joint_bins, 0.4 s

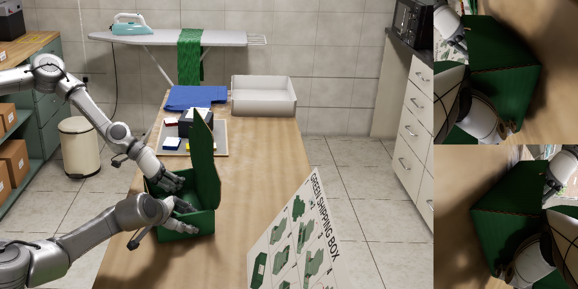R joints 65 50 -75 92 49 -20 -33, 814 -126 31, 79 -1 -61, -1 100 -4, 7, tips 16 38 134, 24 60 134, 6 61 136, -11 61 130. L joints 84 49 -109 84 -19 -10 56, 803 104 31, 79 10 -60, -9 99 5, 7, tips 16 -37 133, 25 -60 134, 7 -61 136, -11 -60 130. Torso joints 663. Base. Camera 627 -1158 792, 21 87 -44, 97 -23 1

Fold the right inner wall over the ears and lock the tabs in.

161 139 102 135 173 126 126 34 127 123 128 128 133 128 128 133 128 128 133 128 152 131 109 133 149 143 138 31 127 131 128 128 125 128 128 125 128 128 125 128 130 128 128 128
